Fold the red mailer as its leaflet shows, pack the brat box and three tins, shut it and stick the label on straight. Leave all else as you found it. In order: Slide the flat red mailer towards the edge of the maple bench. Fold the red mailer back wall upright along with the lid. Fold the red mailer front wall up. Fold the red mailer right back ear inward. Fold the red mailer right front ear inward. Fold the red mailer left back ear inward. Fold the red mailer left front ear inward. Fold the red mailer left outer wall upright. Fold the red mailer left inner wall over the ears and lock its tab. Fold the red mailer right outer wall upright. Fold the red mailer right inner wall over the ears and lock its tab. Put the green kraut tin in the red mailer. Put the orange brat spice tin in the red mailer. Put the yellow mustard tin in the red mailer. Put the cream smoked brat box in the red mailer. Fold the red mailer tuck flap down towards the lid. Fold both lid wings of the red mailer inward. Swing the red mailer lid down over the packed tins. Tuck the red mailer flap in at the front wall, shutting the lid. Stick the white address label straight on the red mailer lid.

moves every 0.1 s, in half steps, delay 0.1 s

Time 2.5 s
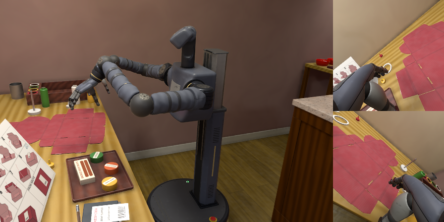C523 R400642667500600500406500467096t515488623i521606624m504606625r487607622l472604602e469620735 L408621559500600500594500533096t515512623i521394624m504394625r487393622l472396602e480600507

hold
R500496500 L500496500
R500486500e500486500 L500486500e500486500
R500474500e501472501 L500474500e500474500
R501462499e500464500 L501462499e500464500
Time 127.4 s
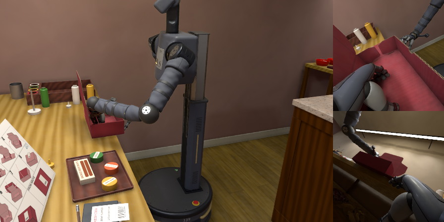C523 R432700685452540422479408466096t515488623i521606624m504606625r488607622l472604602e505644732 L416672611520597512539503408070t514495625i521408626m504410625r488409621l472407608e485627549

Lt502488500i500506500m500503500
Lt502490500
Lt502495500i500501500m500502500
Lt502497500m500501500
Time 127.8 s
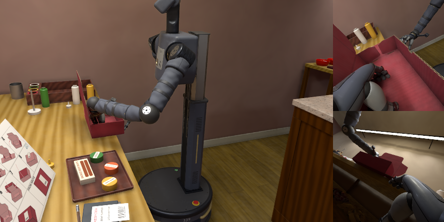C523 R432700685452540422479409465096t515488623i521606624m504606625r488607622l472604602e505643732 L417672610520597512539503408065t513492624i521414626m504411625r488409621l472407608e485627549

Lt502499500i500498500
Lt502500501m500500501
Lt502500501i500497500
Lt502501501m500499500
hold
Lt502502500
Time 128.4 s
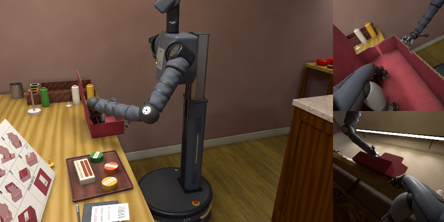C523 R432700685452540422479409465096t515488623i521606624m504606625r488607622l472604602e505643732 L417672611520597512539504408067t513494624i521411626m504411625r488409621l472407608e485627549

Li500499500m500499500
hold
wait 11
R484498482e495506486
R465492464499498499500e491514468
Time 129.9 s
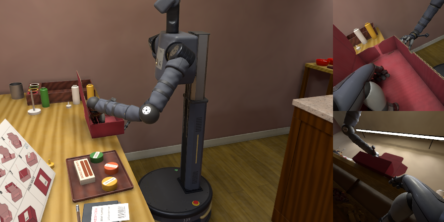C523 R431700685452541422479409465096t515488623i521606624m504606625r488607622l472604602e505643732 L417673611520597512539503408069t513494624i521410626m504411625r488409621l472407608e485627549

R449480449500496500500e489518457
R445468447501494499500t500501501i500499501m500499501r500499500e488512471
R459452472503486497500
R476442503504476499500m500499500r500499500
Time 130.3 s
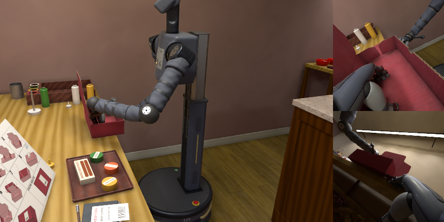C523 R421695674456541420480409464096t515488623i521605624m504605626r488606622l472604602e502646725 L417673611520597512539504408069t513494624i521410626m504411625r488409621l472407608e485627549

R481444517504468499500
R479450516506464498500t500503501i500498501m499500499r500498500l500498501
R480452510507464496500r500498500
R477448507506464498500t500504501i500496500m500499499r500496500
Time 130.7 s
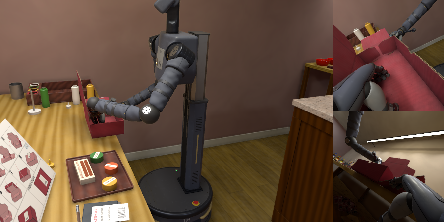C523 R418683677476545414489411456096t515490624i521603625m504601626r488604622l472603603e496643735 L417673611520597512539504408069t513494624i521410626m504411625r488409621l472407608e485627549

R476446503507464499500t500509503i500497501l500498501e432478541
R476444497510464499500t501520503i500494501m500497500
R478436484510464499500t501530503i500489502m500494501
R482430471510464499500t501520501i500493501m500496501r500498500l500498501
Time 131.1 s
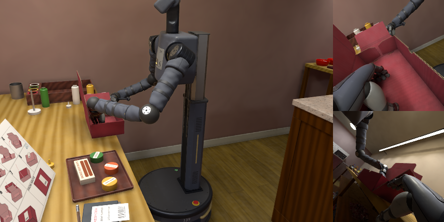C523 R414672678500551414500414449073t515507627i521593628m504596625r488601622l472600604e482639744 L417673611520597512539504408069t513494624i521410626m505411625r488409621l472407608e485627549

R486430457511464501500t501516498i500493500m500496500
R491434444513466502500t500504499i500499499m500499500r500495500l500496502
R497448436510470502500t501517494i500492498m500492499
R503464434508476503500t499484498i501503496m500492499r500486500l500489504e450494480
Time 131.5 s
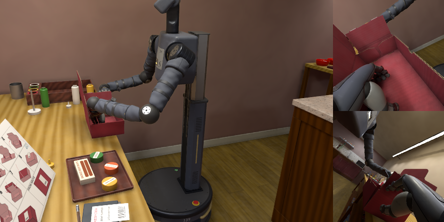C523 R413657668522558422516419444044t516526626i520580629m504590626r488597622l472597606e468635745 L417673611520597512539504408069t513494624i521410626m504411625r488409621l472407608e485627549

R508482437511484504500t499473499i501514496m500502500r500496500l500497502
R512498441515490505500t499491500i500498498m500488500r500482500l500489503
R514514450524496509500t499497499i500503499m500496500r500494500l500496501
R512526460529500512500t500500499i500500499m500499500r500499500l500496500
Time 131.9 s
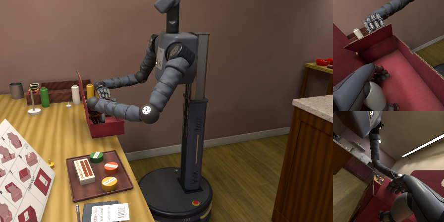C523 R415654656528566431525425439052t515513625i521580626m504580625r488581622l472587610e459634741 L417673611520597512539504408070t514495624i521410626m505411625r488409621l472407608e485627549

R507532472533502513500t500496500m500504500r500504500
R505532482536500514500t500500501i500499500m500502500r500500499l500498500
R501530492536500514500t500501500i500498500r500498500
R499526496533500513500t500504500i500499501m500501501r500496500l500496500
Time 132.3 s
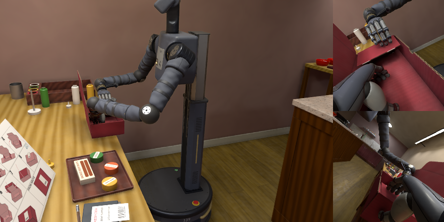C523 R417661651521584450532446422056t515511625i521582625m504583625r488582621l472585609e457632742 L417673611520597512539504408070t514495624i521410626m505411625r488409621l472407608e485627549

R499520496528502510500t500507499i500497500m500499500r500495500l500495500
R500518494524502509500
R499518496519500507500t500506500i500495500m500496500r500499500l500497500
R499516499517500507500t500504500i500495500m500496500r500499500l501497500
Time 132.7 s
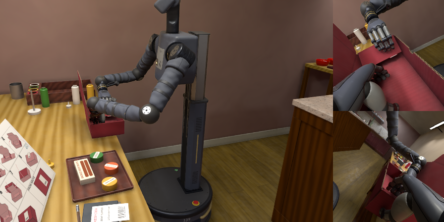C523 R417665651513593467535464413048t515518624i521580625m504582625r488578621l472579609e453630743 L417673611520597512539504408070t514495624i521410626m505411625r488409621l472407608e485627549

R497516500517500507500t500504500i500495500m500496500l501496500
R496514501515500505500t500504499i500495500m500497500l500496500
R497510503511500504500t500504499i500495500m500497500l500497500
R497506505t500504500i500495500m500497500l500497500
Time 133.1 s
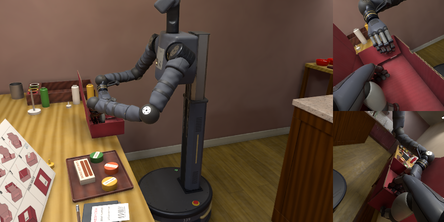C523 R417667652509597478536476410039t515522624i521576625m504577625r488577621l472575609e451629743 L417673611520597512539504408070t514495624i521410626m505411625r488409621l472407608e485627549

R497504505t500503500i500495500m500497500r500499500
R495504507497500497500t500505500i500494500m500497500l500498500
R494502508495500497500t500506499i500493499m500496500l500498500
R494498508492500497500t501507499i500492499m500495500r500499500l500497500
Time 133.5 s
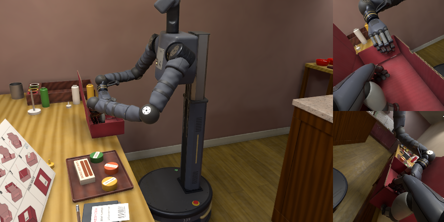C523 R416668653509597477536475410032t515527624i521574626m504575625r488577621l473572609e451628743 L417673611520597512539504408070t514495624i521410626m505411625r488409621l472407608e485627549

R494496508492500497500t501507498i499491498m500495499l500497500
R494498508493500498500t501507498i499490498m500494498r500499500l500497500
R494500508496500498500t500507498i500490498m500494498r500498500l500497500
R494498508496500498500t500507498m500495499
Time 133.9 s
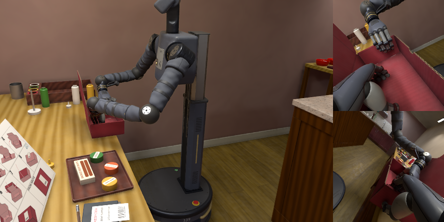C523 R416667654511596473535471411021t516533622i521569625m504570624r488576621l472569609e452628744 L417673611520597512539504408070t514495624i521410626m505411625r488409621l472407608e485627549

Rt500507498i500491498r500498500l500498500
Rt500507498i499490498m500495499r500498500
Rt500508498i499489498m500494499r500498500
Rt501509497i500488497r500498500
Rt501511496i500487496m500493498r500498500l501497499
Rt501513496i500486496m500492498r500498500
Ri499486496r500497500
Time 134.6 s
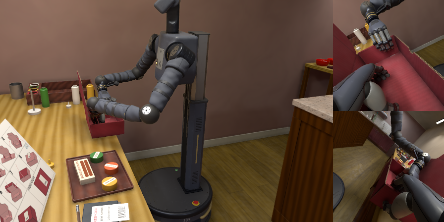C523 R416667655511595472535469412017t515535622i521568625m504568625r488570621l472567609e453628745 L417673611520597512539504408069t514495624i521410626m505410625r488409621l472407608e485627549

Rt501515495i499485496l500498500
Rt501516494m500492497r500497499
Ri500484495r500497499
R496498504496500498500t502517494i500483495m501491497
R494498505492500497500t502518493l501497500
R495498507490500495500t502521492i499481494m500489497
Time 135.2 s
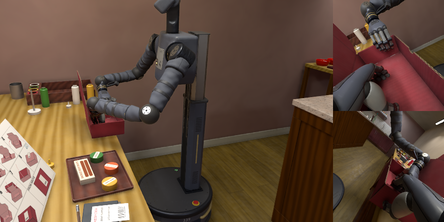C523 R416667655512595470536468412017t515536622i522567626m504568625r488568621l472567609e453628744 L417673611520597512539504408069t514495624i521410626m505410625r488409621l472407608e485627549

R495496507492500497500
R496496504495502497500t502523491i499480494m500489496l501496499
R496496504496502498500t502524490i499480493m501488496r500497500
Rt502525489i499480493m501489496
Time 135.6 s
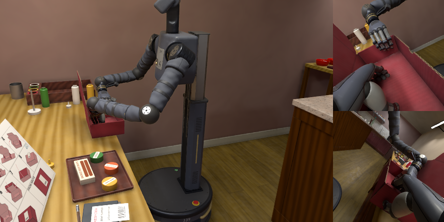C523 R416667655514593466535463414013t515537622i521564625m504565625r488567621l473567609e454629744 L417673611521597512539504408069t514494624i521410626m505410625r488409621l472407608e485627549

Rt503526488i499481493r500497500
Rt503527487i499481493m500490496r500497499
Rt503528486r500497499
Rt503529486i498481493l500497500
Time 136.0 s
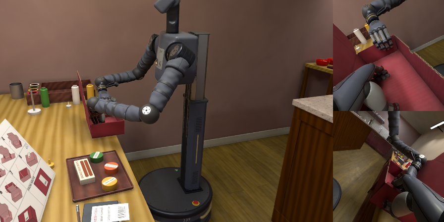C523 R415667656514593466535463414008t516538622i522561625m504562624r488564621l473566609e454629745 L417673611521597512539504408069t514495624i521410626m505410625r488409621l472407608e485627549

Rt503530484i498480492m500490496 L509516498500500506500
R496496498t504531484i498479492r500498500l500496499 L509508498495500515500
R484496488t504532483i499479491m501489496r500497500 L495506488493498517500
R469496474t504534482i500478491m501489496l501496499 L476508473496498511500t501502500
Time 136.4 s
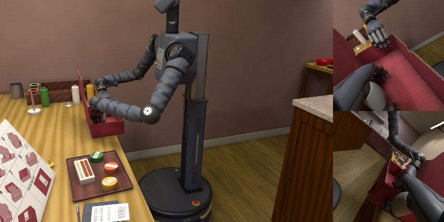C523 R415667655514593466535463414006t515539623i519559625m504560624r488563621l472565609e454629745 L417673611514599509538503408069t515494624i521410626m504410625r488409621l472407608e487627548

R454498460t505535481r500497499 L460508461498500507500
R446498454r500497499 L449508451498500507500
R444498451t504535480 L445508450497500508500
R444496451 L445508450497500508500t498503500m500499500
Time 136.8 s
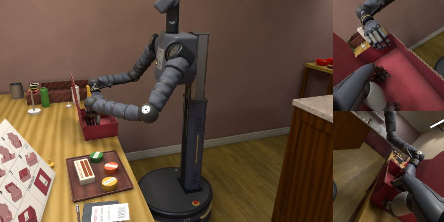C523 R405667647514593466535463414004t516539623i525557625m504559624r488561620l474565609e447630735 L407673602507600506539503408069t517494624i521410626m504410625r488409621l472407608e484625548

R445496453497504500500 L445508450497502508500
R445498453 L445508450497502508500t497503500
R450498459 L452508454497500508500m499499500
R460498466 L460508461497500505500t497504500
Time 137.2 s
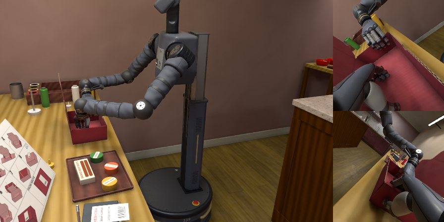C523 R393667636514593466534463413004t517539623i525557625m504559624r488561620l474565609e438629722 L395673592502600502538502407071t516496624i521410626m504410625r488409621l472407608e477622549

R476498479 L476508473
Lt497504500i500499500
L500508494t497504500
Lt497504500
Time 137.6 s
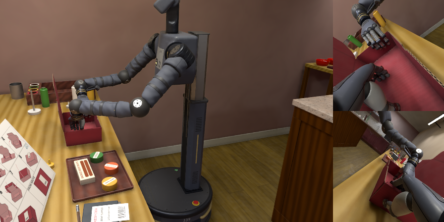C523 R389667632513593466534463413004t517539623i525558625m504559624r488561620l474565609e434628715 L391673589500600501538501407072t516496625i521410626m504409625r488409621l472407608e474619551

R499498501500502500500i494480491r501497499 L502508496501500501500m501500501
R500500500508502503500
R501502499519500507500e488486508
R503504497525500510500
